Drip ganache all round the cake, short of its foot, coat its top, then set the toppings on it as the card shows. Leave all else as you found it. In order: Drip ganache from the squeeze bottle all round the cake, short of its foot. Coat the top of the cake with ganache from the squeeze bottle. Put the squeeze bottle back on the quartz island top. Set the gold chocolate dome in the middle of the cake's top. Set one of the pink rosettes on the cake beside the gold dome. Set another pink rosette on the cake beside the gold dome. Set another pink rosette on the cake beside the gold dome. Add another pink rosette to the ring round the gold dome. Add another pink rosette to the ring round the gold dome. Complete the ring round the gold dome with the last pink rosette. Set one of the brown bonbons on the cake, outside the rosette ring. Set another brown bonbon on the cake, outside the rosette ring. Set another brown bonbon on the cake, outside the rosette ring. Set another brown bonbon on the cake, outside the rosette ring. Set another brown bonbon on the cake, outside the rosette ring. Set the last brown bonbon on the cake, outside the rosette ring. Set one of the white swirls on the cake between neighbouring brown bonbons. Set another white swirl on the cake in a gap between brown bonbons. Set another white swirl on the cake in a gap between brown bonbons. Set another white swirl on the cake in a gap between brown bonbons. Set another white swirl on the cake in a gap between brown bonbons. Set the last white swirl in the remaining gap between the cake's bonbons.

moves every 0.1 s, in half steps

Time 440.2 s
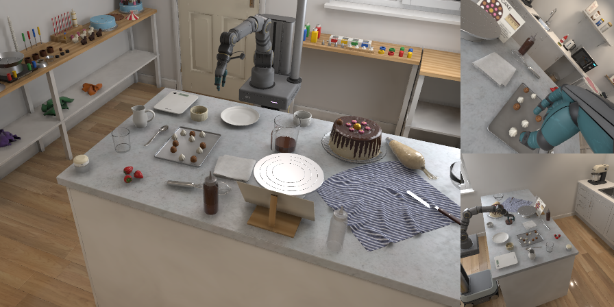C535 R487731717501600500458500409021t512516605i512563605m505536562e536689809

B505449500
B505456500
B504465500
B503474500
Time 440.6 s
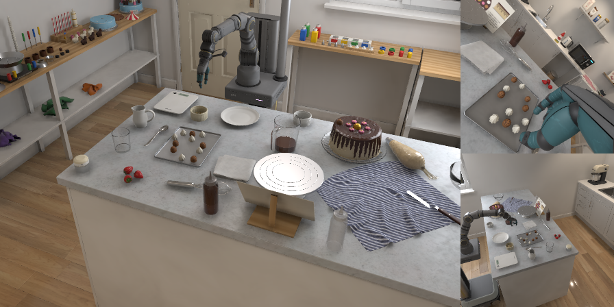C535 R468731723501600500458500409021t512516605i512563605m505536562e517689814

B502483500
B501492500
hold
hold
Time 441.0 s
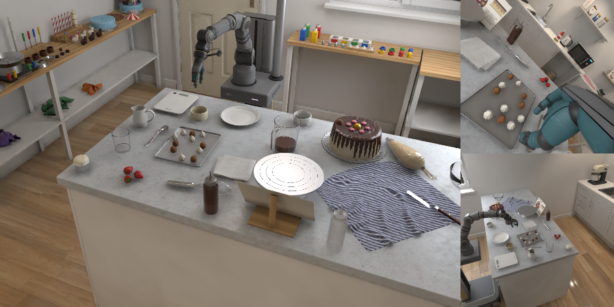C535 R464731724501600500458500409021t512516605i512563605m505536562e513689815

hold
hold
R489516485500502500500i500501500
R482534469500504500500
